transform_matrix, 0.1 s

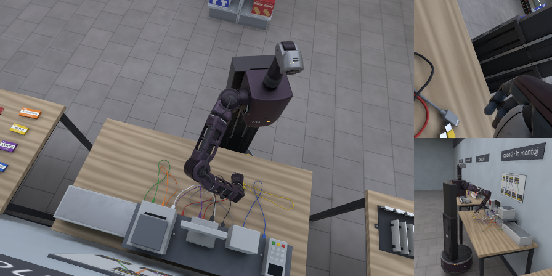R 305 -89 903, 1 34 -94, -100 2 0, 19, tips 13 18 91, 14 62 91, 5 36 62, -8 33 55, -18 32 50. Base. Camera 631 -369 2210, -42 10 -90, 11 99 6
matrix: -0.022 -1.000 0.010 0.305 -0.939 0.024 0.343 -0.089 -0.343 -0.002 -0.939 0.903; gripper: 0.019; thumb: 0.013 0.018 0.091; index: 0.014 0.062 0.091; middle: 0.005 0.036 0.062; ring: -0.008 0.033 0.055; little: -0.018 0.032 0.050
base: 0.000 0.000 0.000

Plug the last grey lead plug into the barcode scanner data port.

matrix: 0.135 -0.990 -0.042 0.285 -0.946 -0.141 0.293 -0.093 -0.296 0.000 -0.955 0.887; gripper: 0.018; thumb: 0.014 0.018 0.091; ring: -0.008 0.034 0.055; little: -0.017 0.033 0.049
